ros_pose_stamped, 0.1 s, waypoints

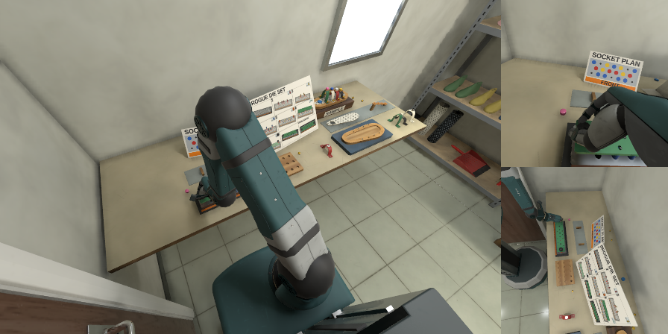R 499 174 870, 15 49 -86, 96 -29 1, 6, tips 22 33 123, 18 62 124, 6 45 63. Base. Head -23 52. Camera 10 148 1621, 57 -24 -79, -38 -92 0
pose: {position: {x: 0.4986, y: 0.1739, z: 0.8702}, orientation: {x: -0.773, y: -0.576, z: -0.215, w: 0.154}}
gripper: {position: 0.0058}
thumb: {thumb_x: 0.0221, thumb_y: 0.0327, thumb_z: 0.1232}
index: {index_x: 0.0178, index_y: 0.0617, index_z: 0.1244}
middle: {middle_x: 0.0063, middle_y: 0.0452, middle_z: 0.0628}
base: {forward: 0.0000, left: 0.0000, turn_left: 0.000}
head: {pan: -0.395, tilt: 0.907}

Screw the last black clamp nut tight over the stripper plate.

pose: {position: {x: 0.4961, y: 0.1651, z: 0.8701}, orientation: {x: -0.783, y: -0.546, z: -0.246, w: 0.168}}
gripper: {position: 0.0000}
thumb: {thumb_x: 0.0174, thumb_y: 0.0491, thumb_z: 0.1172}
index: {index_x: 0.0182, index_y: 0.0479, index_z: 0.1192}
middle: {middle_x: 0.0063, middle_y: 0.0453, middle_z: 0.0628}
base: {forward: 0.0000, left: 0.0000, turn_left: -0.001}
head: {pan: -0.393, tilt: 0.908}
